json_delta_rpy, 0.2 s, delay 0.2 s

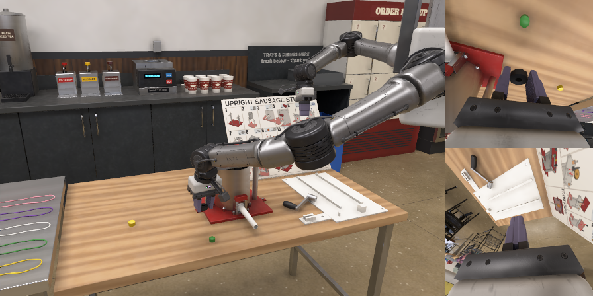R 433 -184 301, -13 25 -96, 47 -84 -28, 0. L 617 401 102, 13 -11 -98, 63 78 0, 31. Base. Camera 160 1262 631, 39 -86 -33, -91 -42 1

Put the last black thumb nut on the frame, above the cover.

{"left": {"position": {"x": 13.9, "y": -15.0, "z": 40.1}, "rotation": {"roll": 0.1, "pitch": 0.0, "yaw": 0.7}, "grip": 0.22}}
